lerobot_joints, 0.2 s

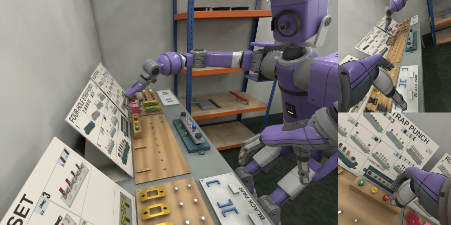R joints 122 42 -93 67 -106 54 -150, 708 -266 103, 0 0 -100, 100 2 0, 25, tips 15 26 125, 24 67 126, 6 67 126, -10 40 66. L joints 14 86 34 117 111 -73 -28, 411 315 186, 0 -1 -100, -59 81 -1, 96, tips 15 12 123, 21 -106 124, 4 -106 125, -13 -107 122. Torso joints 353. Base. Camera 696 554 478, -18 -88 -45, -98 21 -3
{"right_j1.pos": 122.3, "right_j2.pos": 41.7, "right_j3.pos": -93.5, "right_j4.pos": 67.0, "right_j5.pos": -106.2, "right_j6.pos": 54.3, "right_j7.pos": -149.6, "right_grip.pos": 27, "right_thumb_x.pos": 14.9, "right_thumb_y.pos": 26.4, "right_thumb_z.pos": 124.7, "right_index_x.pos": 24.2, "right_index_y.pos": 66.8, "right_index_z.pos": 125.8, "right_middle_x.pos": 6.2, "right_middle_y.pos": 66.9, "right_middle_z.pos": 125.9, "right_ring_x.pos": -10.3, "right_ring_y.pos": 39.9, "right_ring_z.pos": 65.9, "left_j1.pos": 13.8, "left_j2.pos": 86.1, "left_j3.pos": 34.3, "left_j4.pos": 117.4, "left_j5.pos": 111.4, "left_j6.pos": -72.8, "left_j7.pos": -27.8, "left_grip.pos": 100, "left_thumb_x.pos": 15.0, "left_thumb_y.pos": 12.0, "left_thumb_z.pos": 123.1, "left_index_x.pos": 21.1, "left_index_y.pos": -105.7, "left_index_z.pos": 124.2, "left_middle_x.pos": 4.0, "left_middle_y.pos": -106.2, "left_middle_z.pos": 125.3, "left_ring_x.pos": -12.6, "left_ring_y.pos": -106.9, "left_ring_z.pos": 121.5, "t1.pos": 353.1, "forward.pos": 0.0, "left.pos": 0.0, "turn_left.pos": 0.0}

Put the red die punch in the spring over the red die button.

{"right_j1.pos": 120.1, "right_j2.pos": 41.4, "right_j3.pos": -94.0, "right_j4.pos": 66.7, "right_j5.pos": -107.6, "right_j6.pos": 52.0, "right_j7.pos": -148.5, "right_grip.pos": 26, "right_thumb_x.pos": 15.0, "right_thumb_y.pos": 26.3, "right_thumb_z.pos": 124.7, "right_index_x.pos": 24.2, "right_index_y.pos": 67.0, "right_index_z.pos": 125.8, "right_middle_x.pos": 6.1, "right_middle_y.pos": 67.1, "right_middle_z.pos": 125.9, "right_ring_x.pos": -10.3, "right_ring_y.pos": 39.8, "right_ring_z.pos": 65.9, "left_j1.pos": 13.8, "left_j2.pos": 86.1, "left_j3.pos": 34.3, "left_j4.pos": 117.4, "left_j5.pos": 111.4, "left_j6.pos": -72.8, "left_j7.pos": -27.8, "left_grip.pos": 100, "left_thumb_x.pos": 15.0, "left_thumb_y.pos": 12.0, "left_thumb_z.pos": 123.1, "left_index_x.pos": 21.1, "left_index_y.pos": -105.7, "left_index_z.pos": 124.2, "left_middle_x.pos": 4.0, "left_middle_y.pos": -106.2, "left_middle_z.pos": 125.3, "left_ring_x.pos": -12.6, "left_ring_y.pos": -106.9, "left_ring_z.pos": 121.5, "t1.pos": 353.0, "forward.pos": -0.2, "left.pos": -0.1, "turn_left.pos": 0.0}
